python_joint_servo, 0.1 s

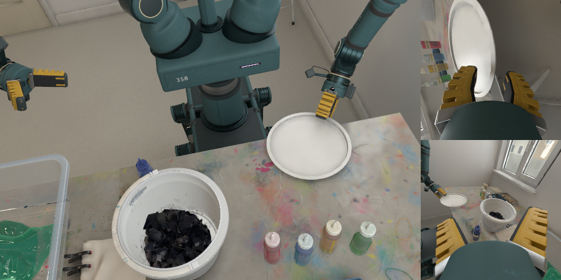R joints 63 12 10 113 59 87 19, 406 -398 1123, 56 82 -15, 80 -47 37, 87. L joints 31 48 -24 138 107 55 -111, 350 280 775, 56 -49 -67, -51 44 -74, 47. Torso joints 93. Camera 1036 -52 1666, -60 -2 -80, 15 98 -13
right.servo_j([1.100, 0.208, 0.167, 1.965, 1.030, 1.518, 0.332])
right.gripper.move(0.087)
left.servo_j([0.542, 0.840, -0.416, 2.402, 1.868, 0.953, -1.943])
left.gripper.move(0.047)
torso.move(0.093)

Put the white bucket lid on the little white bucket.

left.servo_j([0.533, 0.866, -0.401, 2.390, 1.904, 0.954, -1.956])
left.gripper.move(0.045)
